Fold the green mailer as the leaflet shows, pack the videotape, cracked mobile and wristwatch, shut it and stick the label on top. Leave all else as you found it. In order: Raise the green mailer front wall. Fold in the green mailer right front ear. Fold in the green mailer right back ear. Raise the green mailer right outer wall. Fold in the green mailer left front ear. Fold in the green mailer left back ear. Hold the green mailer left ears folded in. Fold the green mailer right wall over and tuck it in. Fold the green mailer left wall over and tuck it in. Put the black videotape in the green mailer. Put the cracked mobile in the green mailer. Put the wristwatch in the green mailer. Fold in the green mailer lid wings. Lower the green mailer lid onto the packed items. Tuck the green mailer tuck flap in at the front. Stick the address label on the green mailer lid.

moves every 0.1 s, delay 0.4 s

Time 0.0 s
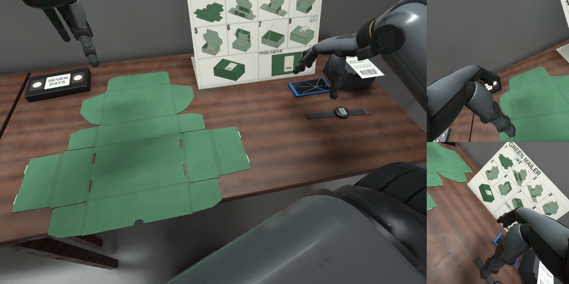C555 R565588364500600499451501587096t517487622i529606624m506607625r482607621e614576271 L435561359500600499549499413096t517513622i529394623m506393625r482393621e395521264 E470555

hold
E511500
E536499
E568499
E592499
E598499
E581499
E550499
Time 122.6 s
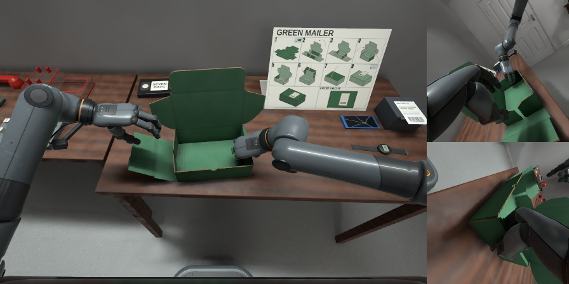C554 R527652350508590544401512493005t516533624i524555623m506553624r486543556e612578280 L451617343544589506411545488052t517487623i527419625m506419625r487459566e397604257 E500554

L471521497500500495500
L481517499500500495500
L491510500
L498504501
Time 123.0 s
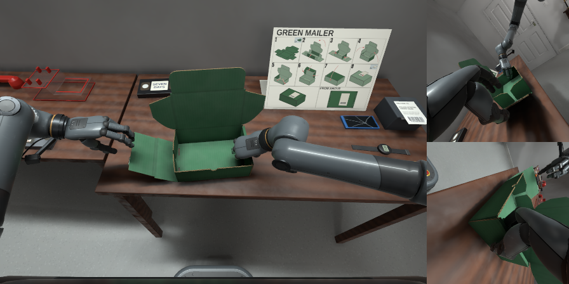C554 R527652350508590544401512493005t516533624i524555623m506553624r486543556e612578280 L431626341551586507415552488052t517487623i527419625m506419625r487459566e395604252 E500554

hold
hold
L495509501500501499500
L492520502500501497500
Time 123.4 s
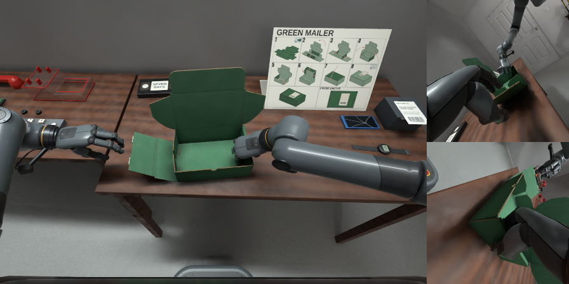C554 R527652350508590544401512493005t516533624i524555623m506553624r486543556e612578280 L424631340556582508418557489052t517487623i527419625m506419625r487459566e396604252 E500554

L496528502500500495500
L504529502501500494500
L515513503501500494500
L525495504501500495500
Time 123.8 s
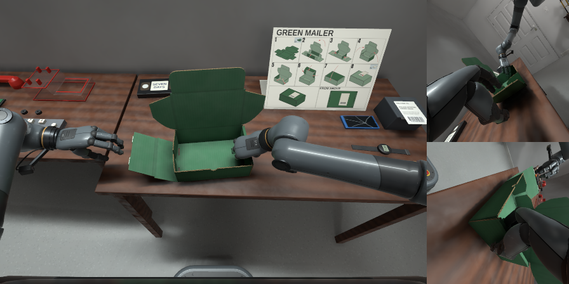C554 R527652350508590544401512493005t516533624i524555623m506554624r486543556e612578280 L423634340557582507419557489052t517487623i527419625m506419625r487459566e396604253 E500554

L530484504501500496500
L532482503500500497500
L536485503500500497500
L539488504500500497500
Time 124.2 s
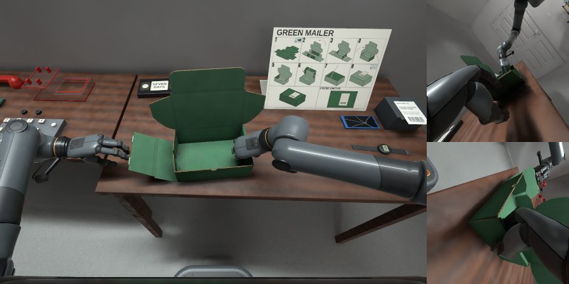C554 R527652350508590544401512493005t516533624i524555623m506553624r486543556e612578280 L427642341564576508424565490052t517487623i527419625m506419625r487459566e400607256 E500554

L539489505500500496500
L537490505500500495500
L536495504500500495500e510507501
L534500504501500496500
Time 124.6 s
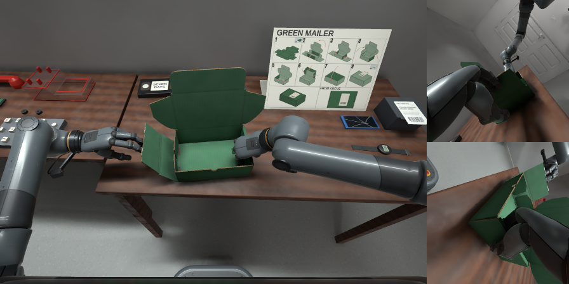C554 R527652350508590544401512493005t516533624i524555623m506553624r486543556e612578280 L441634342568572509428569491052t517487623i527419625m506419625r487459566e403610254 E500554

L531505504
L528509503
L524513503499500503500
L521516503499500507500
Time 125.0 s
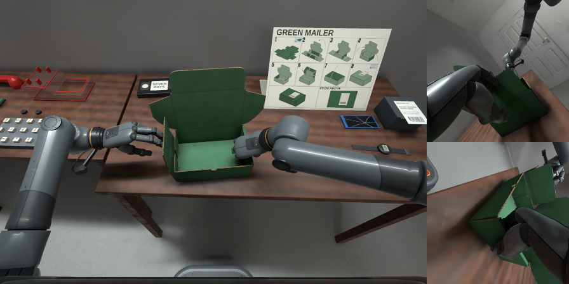C554 R527652350508590544401512493005t516533624i524555623m506553624r486543556e612577280 L457630344573568509433574491052t517487623i527419625m506419625r487459566e408613254 E500554

L515515503499500511500
L509512503498500515500
L506509502499499518500
L505508501501498518500
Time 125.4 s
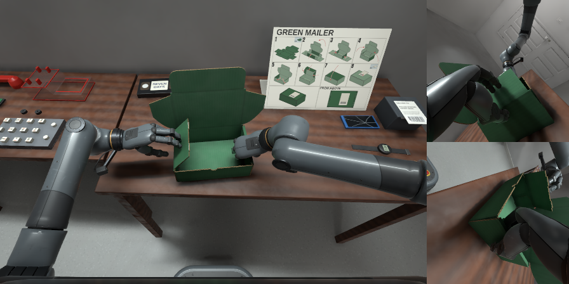C554 R527652350508590544401512493005t516533624i524555623m506553624r486543556e612577280 L467633345573568509433574491052t517487623i527419625m506419625r487459566e413615255 E500554

L506507501503497518500
L506506500504496517500
L505506500506496516500
L505506499507497516500
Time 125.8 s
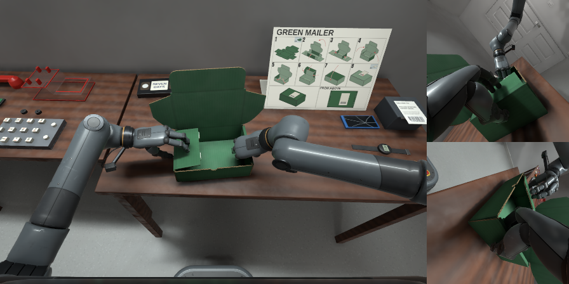C554 R527652350508590544401512493005t516533624i524555623m506553624r486543556e612577280 L472639345555583509417555490052t517487623i527419625m506419624r487459566e411614256 E500554

L505507499508497516500
Rt504515495m500495498 L504508499509497516500
L503508500509498515500
L503508500509498514500t500497500m500503500
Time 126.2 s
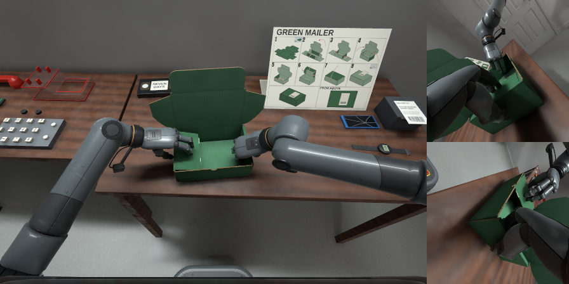C554 R527652350508590544401512493005t516533624i524555623m506553624r486543556e612577280 L473642346532593518407534488052t517487623i527419625m506419625r487459566e408613255 E500554

L500507499508499510500t500495500m500505500
L498505499506499505500m500505500
L496504500504500503500t500496500m500505500
L496504500503500502500t500496500m500501500
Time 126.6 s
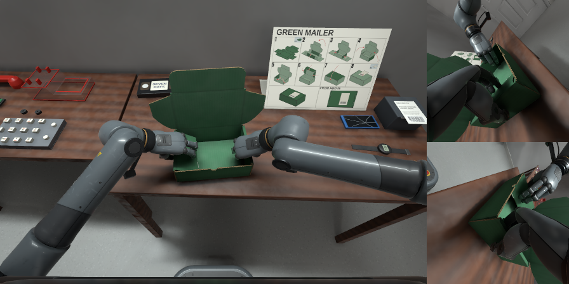C554 R527652350508590544401512493005t516533623i524555623m506554624r486543556e612577280 L474645345510595531402514488052t517487623i527419625m506419625r487459566e407613253 E500554

L496504500503500502500m500500499
L496503500503500502500t500497501
L496502500502500502500t500497500i500500499
L496502500500499502500t500497500i500500499m500500501
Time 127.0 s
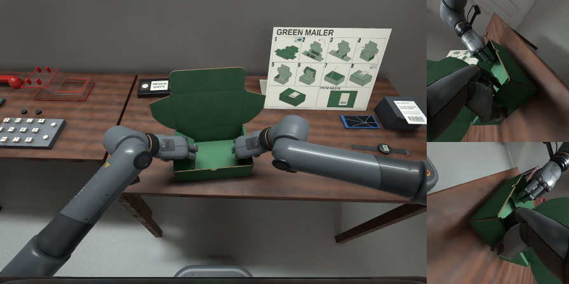C554 R527652350508590544401512493005t516533623i524555623m506554624r486543556e612577280 L473646345502592539401508488045t517482623i527418625m506423625r487459566e407613250 E500554

L496502501t500496500i500501500m500500501
L496502501499500502500i500501500
L496502501t500497500m500501500
L496501501500500502500t500496500i500501500m500501499
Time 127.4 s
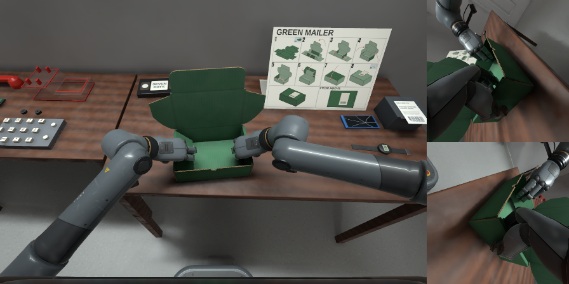C554 R527652350508590544401512493005t516533623i524555623m506554624r486543556e612577280 L472647345500591542401506488043t517478624i527416624m506422624r487459566e406613247 E500554

L496501500
L496501500500500502500t500497500
L496501500t500498500i500501501m500501500
L497501500499500501500t500498500i500501500m500501500
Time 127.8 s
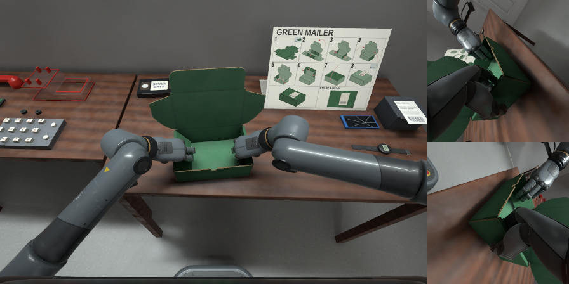C554 R527652350508590544401512493005t516533623i524555623m506554624r486543556e612577280 L471647345498591542401503488040t517474624i527416624m506420625r487459566e406612248 E500554

Lt500497500i500501500m500501500
L499502501500500500500i500499500
L499501501501500496500t500497500m500501499
L498500501501500492500t500497500
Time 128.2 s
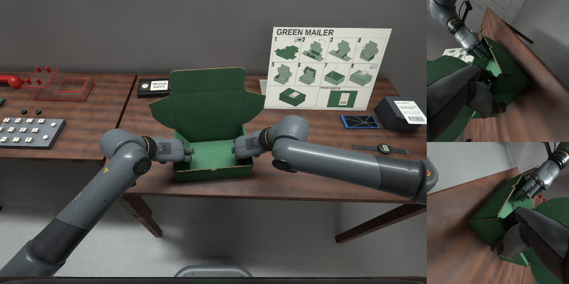C554 R527652350508590544401512493005t517533623i524555623m506554624r486543556e612577280 L469647344496591542401501488038t517471624i527414625m506418625r487459566e405612247 E500554

L498500501501500490500m500501500
L498500501501500490500t500497500i500499500m500501500
L497500501501500490500m500501500
L498499501501500491500t499497500m500501500
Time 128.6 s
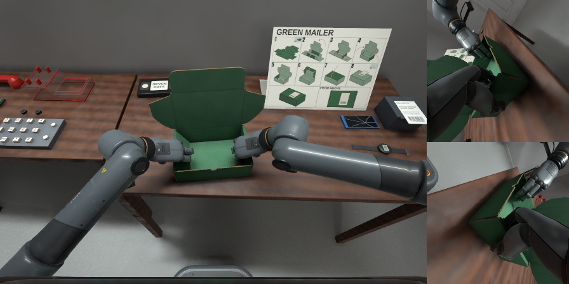C554 R527652350508590544401512493005t517533623i524555623m506554624r486543556e612577280 L469647344499591542401505488036t517467624i527412625m506417625r487459566e405612247 E500554

L498500501501500494500t499497500m500501500
Lt500497500m500501500
Lt500496500
L500500501t501495498i500504500m500504499
